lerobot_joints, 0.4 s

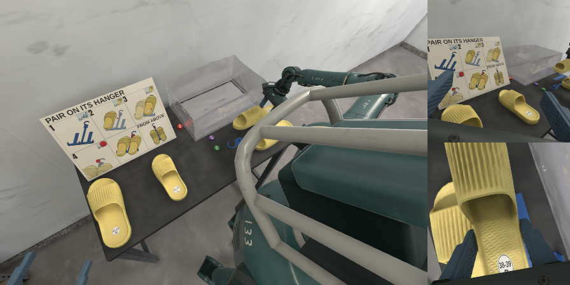R joints 74 105 -96 99 -65 63 -80, 300 -512 116, 17 35 -92, 89 -45 -1, 52. L joints 10 28 37 108 -72 93 -55, 417 323 313, 48 -87 -7, -87 -47 -12, 110. Torso joints 427. Base. Camera 151 150 830, 29 -46 -84, -81 -58 4
{"right_j1.pos": 73.9, "right_j2.pos": 105.3, "right_j3.pos": -95.7, "right_j4.pos": 99.3, "right_j5.pos": -64.9, "right_j6.pos": 62.6, "right_j7.pos": -79.7, "right_grip.pos": 48, "left_j1.pos": 10.3, "left_j2.pos": 28.0, "left_j3.pos": 36.9, "left_j4.pos": 108.0, "left_j5.pos": -72.3, "left_j6.pos": 92.7, "left_j7.pos": -55.1, "left_grip.pos": 100, "t1.pos": 427.5, "forward.pos": 0.0, "left.pos": 0.0, "turn_left.pos": 0.0}

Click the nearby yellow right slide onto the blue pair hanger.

{"right_j1.pos": 73.2, "right_j2.pos": 97.7, "right_j3.pos": -98.7, "right_j4.pos": 75.3, "right_j5.pos": -56.3, "right_j6.pos": 68.3, "right_j7.pos": -100.5, "right_grip.pos": 40, "left_j1.pos": 10.2, "left_j2.pos": 28.0, "left_j3.pos": 36.9, "left_j4.pos": 108.0, "left_j5.pos": -72.3, "left_j6.pos": 92.7, "left_j7.pos": -55.2, "left_grip.pos": 100, "t1.pos": 427.7, "forward.pos": 0.0, "left.pos": 0.0, "turn_left.pos": 0.0}
